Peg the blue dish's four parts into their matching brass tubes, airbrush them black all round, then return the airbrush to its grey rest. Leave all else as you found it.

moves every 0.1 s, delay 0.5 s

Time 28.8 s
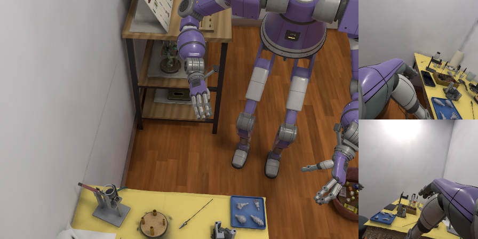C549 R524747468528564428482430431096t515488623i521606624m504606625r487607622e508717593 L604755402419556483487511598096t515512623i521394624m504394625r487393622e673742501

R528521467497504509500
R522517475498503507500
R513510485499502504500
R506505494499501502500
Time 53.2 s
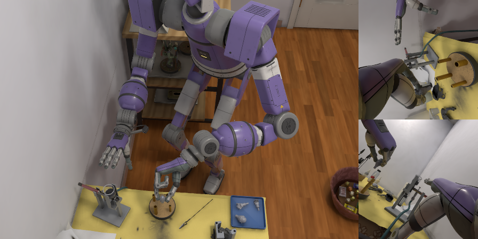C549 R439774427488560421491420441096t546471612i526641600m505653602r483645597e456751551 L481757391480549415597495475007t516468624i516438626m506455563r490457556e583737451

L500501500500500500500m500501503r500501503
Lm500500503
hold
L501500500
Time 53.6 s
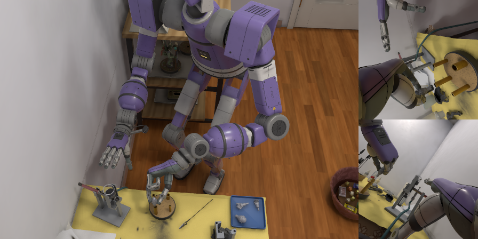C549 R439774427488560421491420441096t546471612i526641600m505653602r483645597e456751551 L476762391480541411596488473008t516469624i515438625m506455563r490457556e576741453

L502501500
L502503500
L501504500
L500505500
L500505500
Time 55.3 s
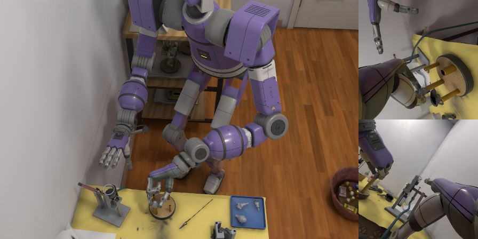C549 R439774427488560421491420441096t546471612i526642599m505653602r483645597e456751551 L476768392480541411596488473007t516469624i515438625m507456567r490458559e576742455

L505491508501501499500t501502500i500498500
L512485514503503497500t500503500i500498500e517491495
L524489511509508493500t500507500i500494500m500500502r500501503e531473477
L535498504515512488500i500494500m500501504r500501505e539454461
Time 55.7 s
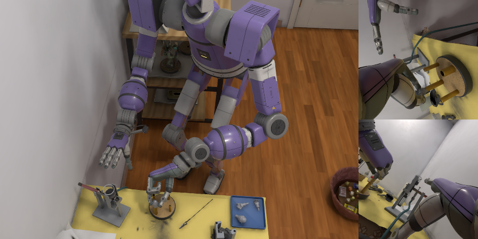C549 R439774427488560421491420441096t546471612i526642599m505653602r483645597e456751551 L476768392480541411596488473008t515469624i515437625m507456567r490458560e577743456

L543505498518514485500t500505500m500501505r500501505
L546508497520515484500r500501504
L547508496521515484500
L546507495521515484500m500500502r500500502
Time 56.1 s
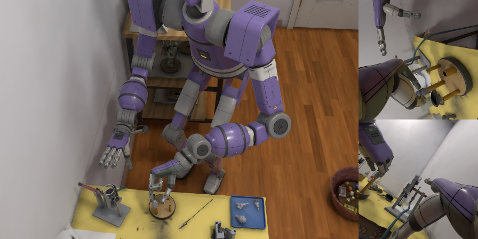C549 R439774427488560421491420441096t546471612i526642599m505653602r483645597e456751551 L478765395479543412595487471011t516471624i515436626m507456567r490458559e580741455

L545507496520515484500r500500501
L544507496520515485500
L544507496521515485500
L542508496521515485500
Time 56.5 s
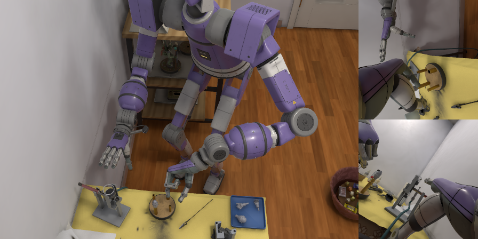C549 R439774427488560421491420441096t546470612i526642599m505653602r483645597e456751551 L494767397474565429584479450019t515477624i515430626m507457572r490459564e595720440

L542508497520515484500
L543509497520515484500
L539508496518514485500
L536508496517513486500
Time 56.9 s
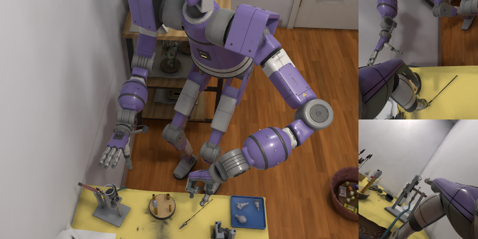C549 R439774427488560421491420441096t546470612i526642599m505653602r483645597e456751551 L513771397479587455567479428020t515477624i515429626m507457574r490460566e599707434

L529506497514511488500
L521505499510508491500
L511503499505504495500
hold
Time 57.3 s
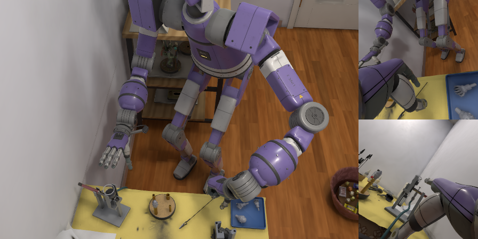C549 R439774427488560421491420441096t546470612i526642599m505653602r483645597e456751551 L529774397490598482549489413020t515477624i515429626m507457574r490460566e593707429

hold
hold
L507504503500500499500t500495500i500505500
L514509507
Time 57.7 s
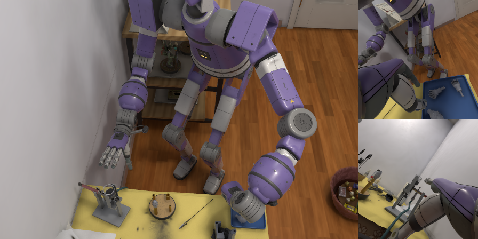C549 R439774427488560421491420441096t546470612i526642599m505653602r483645597e456751551 L543777397506600505531503405020t515477624i515429626m507457574r490460566e584709426

L516512507t500495500i500505500
L512513505i500503499
L508513503500501500500t500494498i500507498m500500498r500500498
R500500500 L505513502t500499500i500501500m499500500r501500500
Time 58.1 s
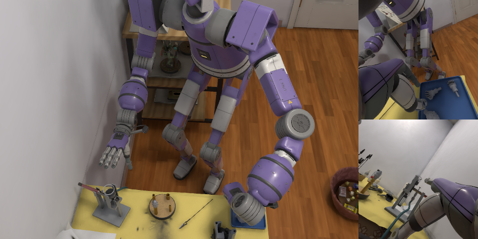C549 R439774427488560421491420441096t546470612i526642599m505653602r483645597e456751551 L545778397508599507530504405020t515477624i515429626m507457574r490460566e583709425

L502508501t500496499i500504499m500500499r500500499
Lt500494499i501506499m500500497r500500497
Lt500493498i501508498
Lt499503501i499496501m500500502r500500502
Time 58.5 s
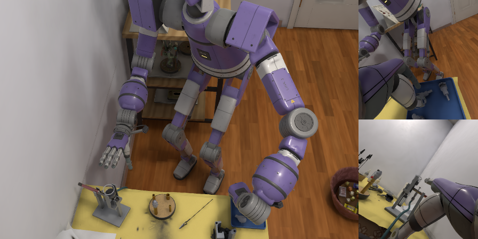C549 R439774427488560421491420441096t546470612i526642599m505653602r483645597e456751551 L550783399509599507530504405011t515472624i516435625m507457574r490460566e586710427

Li499494502
Lt500502501i500498501m500500503r500500503
Lt500496499i501507498m500499498r500499498
Lt500493498i501510497m500500497r500500497
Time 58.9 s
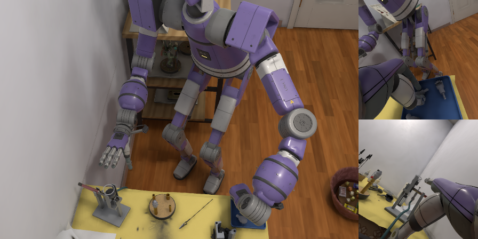C549 R439773427488560421491420441096t546470612i526642599m505653602r483645597e456751551 L551785400509599507529504404003t515467623i516441624m507457571r490460563e586711428

Lm500500497r500500497
Lt500498500i500502500m500500497r500500497
Li500501500m500500497r500500497
Lm500500497r500500497
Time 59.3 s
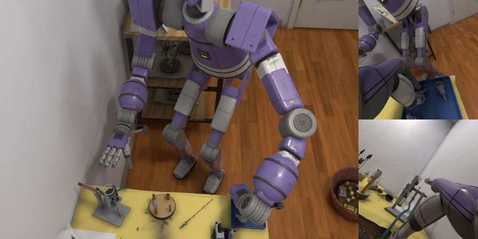C549 R439773427488560421491420441096t546470612i526642599m505653602r483645597e456751551 L551785400509599507529504404004t515466623i516438625m507457574r490460566e586711428

Lt500497499i500503499m500500497r500500497
Lm500500497r500499498
Lm500499498
hold
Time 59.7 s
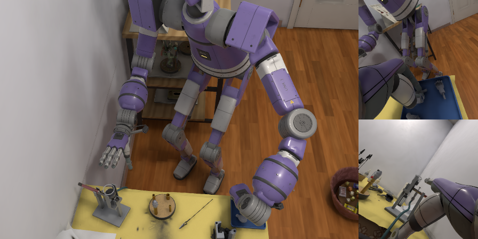C549 R439773427488560421491420441096t546470612i526642599m505653602r483645597e456751551 L551785400509599507529504405000t515464623i516443624m507456570r490459562e586711428

hold
L500495500
L500489500
L498481500499499501500t501497500
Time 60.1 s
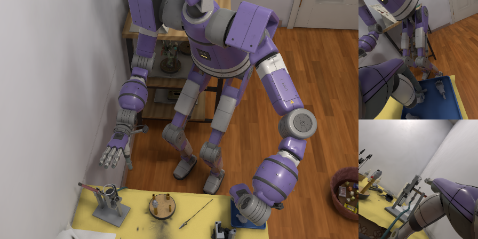C549 R439773427488560421491420441096t546470612i526642599m505653602r483645597e456751551 L551785400509599507529504405000t515464623i516443624m507456566r490459559e586711428

L494478500498498503500t500499500i500501500
L483482501495495510500m500500501
L471489503491492518500r500500501
L463492505488490522500e525492512
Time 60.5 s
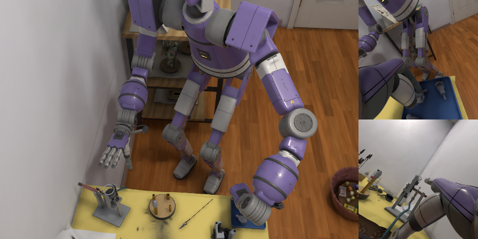C549 R439774427488560421491420441096t546470612i526642599m505653602r483645597e456751551 L551784400509599507530504405000t515464623i516443624m507455566r490459558e586711428

L460492505487489524500t500498499i500503499
L459492505487489525500t501497499m500500499r500499499
L458493505486489525500i501504499
L458494505484488524500
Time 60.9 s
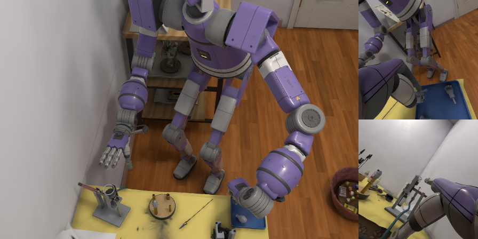C549 R439773427488560421491420441096t546470612i526642599m505653602r483645597e456751551 L546776400500600502534502406000t515464623i516443624m507455566r490459558e591708429

L459494505484488523500
L457495506483488523500t500496499i500503499
L457495506483487522500m500500501r500501501e504513512
L456495506482487521500e498519511
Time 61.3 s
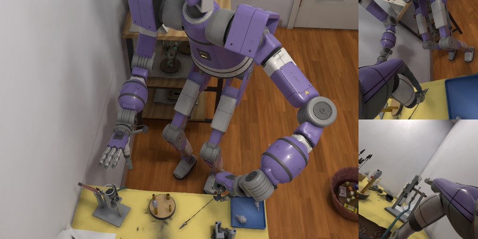C549 R439773427488560421491420441096t546470612i526642599m505653602r483645597e456751551 L529773401469593481548498412000t515464623i516443624m507455566r490458559e601705434

L458495505483487520500e493524511
L465496504486489516500
L473498503488491512500
L477498502490492510500e489518504
